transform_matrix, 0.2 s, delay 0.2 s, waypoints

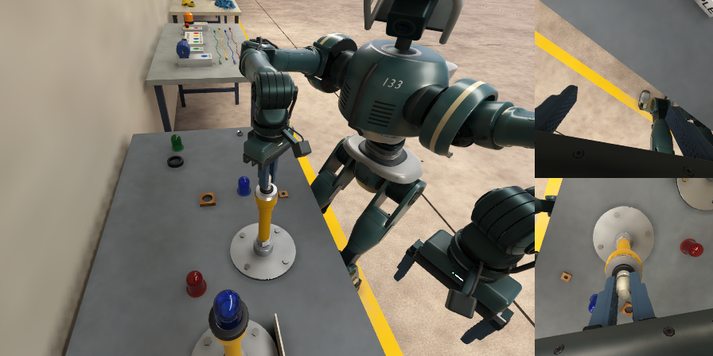R 493 58 273, 0 -1 -100, 95 33 0, 16. L 415 424 245, 0 0 -100, 0 -100 0, 110. Base. Camera 770 424 684, -45 -60 -66, -82 57 4
right matrix: -0.325 0.946 0.002 0.493 0.946 0.325 -0.006 0.058 -0.006 0.000 -1.000 0.273; gripper: 0.016
left matrix: 1.000 0.000 0.000 0.415 0.000 -1.000 0.000 0.424 0.000 0.000 -1.000 0.245; gripper: 0.110
base: 0.000 0.000 0.000

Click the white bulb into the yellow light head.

right matrix: -0.328 0.945 0.000 0.493 0.945 0.328 -0.006 0.058 -0.006 -0.002 -1.000 0.275; gripper: 0.030
left matrix: 1.000 0.000 0.000 0.415 0.000 -1.000 0.000 0.424 0.000 0.000 -1.000 0.244
base: 0.000 0.000 -0.001
